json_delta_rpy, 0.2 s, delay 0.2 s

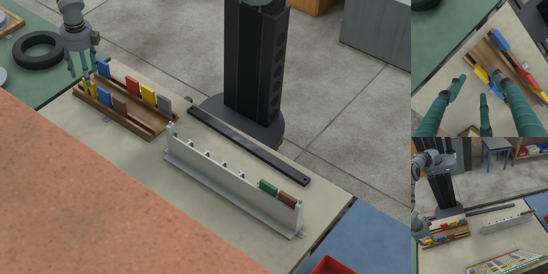R 688 -136 920, 0 0 -100, -100 -1 0, 68. Base. Camera 1599 1199 2254, -52 -45 -73, -65 76 -2

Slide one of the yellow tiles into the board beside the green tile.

{"arm": {"position": {"x": 0.1, "y": 0.1, "z": -0.7}}}
